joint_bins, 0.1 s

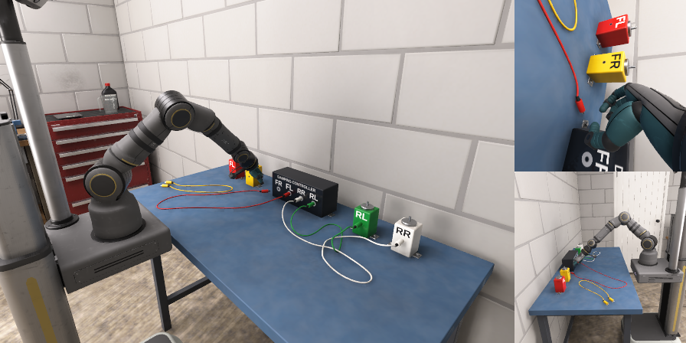R joints 31 42 34 97 11 2 -88, 625 -1 63, 43 -33 -84, 59 80 0, 12, tips 14 22 91, 14 57 92, 5 36 62. Torso joints 511. Base. Camera -121 -855 526, 60 72 -34, 76 -65 -2

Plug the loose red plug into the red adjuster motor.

126 134 127 123 127 127 128 37 128 128 128 128 128 128 128 128 128 128 128 128 128
